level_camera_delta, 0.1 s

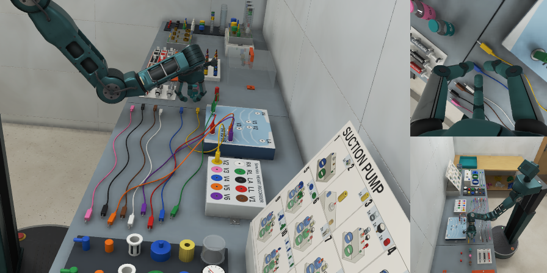R 2 634 1457, 3 94 33, 7 33 -94, 22, tips 0 -19 152, 17 10 153, -17 10 152. Base. Camera 705, 4 48 88, 100 -9 0

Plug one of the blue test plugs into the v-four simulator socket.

R488510505518503503501i500500499m500500500 B500500500
